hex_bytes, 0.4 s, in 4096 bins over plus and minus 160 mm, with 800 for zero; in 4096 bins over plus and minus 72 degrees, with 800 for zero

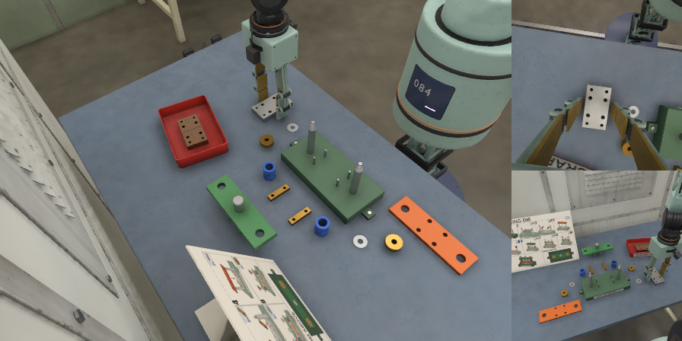R 1 762 786, 0 100 0, 59 0 -81, 74. Base. Camera 790, -5 81 59, 100 6 0

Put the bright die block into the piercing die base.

8007FE805800800800BF6800800800
